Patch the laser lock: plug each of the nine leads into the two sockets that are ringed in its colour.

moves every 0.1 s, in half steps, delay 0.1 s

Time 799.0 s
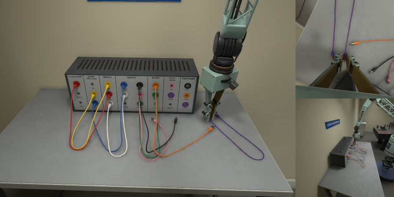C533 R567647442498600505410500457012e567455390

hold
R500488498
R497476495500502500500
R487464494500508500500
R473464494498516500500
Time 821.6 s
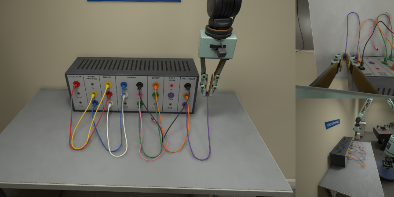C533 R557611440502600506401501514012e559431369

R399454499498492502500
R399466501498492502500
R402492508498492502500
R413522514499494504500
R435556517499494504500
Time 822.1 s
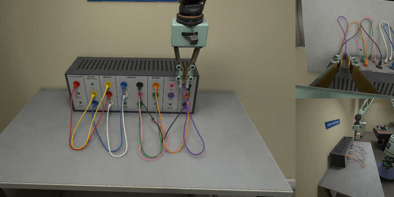C533 R532603440502600505400502507012e544426363

R457576518501494504500
R477576517
R492564513
R499544508
R501528506
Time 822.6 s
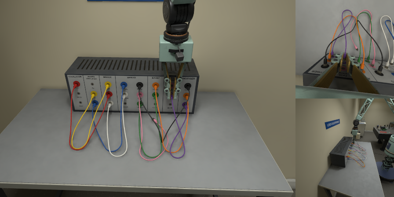C533 R524620444501600504400501504012e537438374

R502512502
hold
R500500500
hold
hold
R499500504
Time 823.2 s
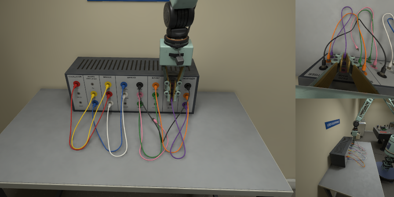C533 R524623445500600505400500504012e537440376

R501500508
R500502512
R500500514
R500500516
R501500518
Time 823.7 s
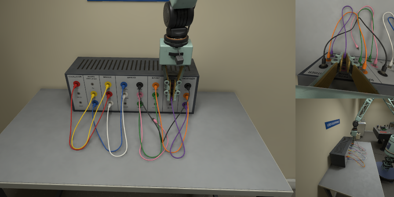C533 R524623447500600505400500504012e537441377

R501500520504500501500
R501500522506500501500
hold
R500500516
hold
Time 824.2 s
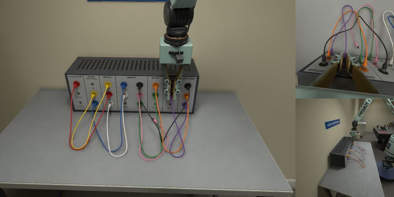C533 R524623448500600505400500504012e537442378

hold
R501500508
R500500502502500500510
R500500502500500500500
hold
hold
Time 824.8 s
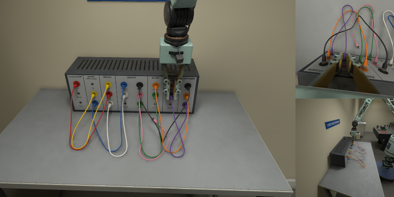C533 R524623449500600504400500504022e537442378

R500498498502500500507
R499490494
R500478488500498500500
R495466481502490500500
R489458476504482501500
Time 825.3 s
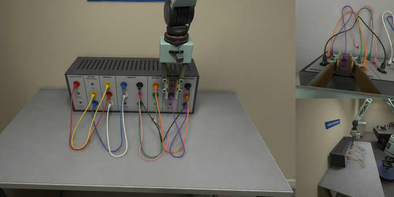C533 R524621447500600505400500503029e537440376

R484456473506474501500
R482460473508470501500
R481464475508466501500
R481464475508466501500
R483468477506470501500
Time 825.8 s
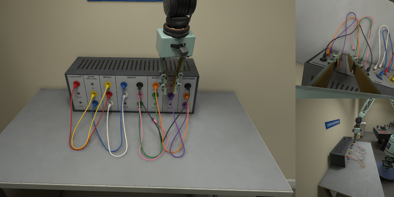C533 R520610441497599512402500480029e537429365

R485474480506474503500
R485482480504482503500
R487490480502488502500
R490504488
R496514497
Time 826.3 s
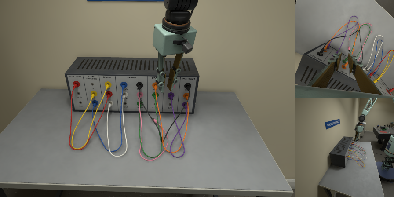C533 R516604435493598516408500460029e537423357

R500512500
hold
hold
hold
R500514500500500500484
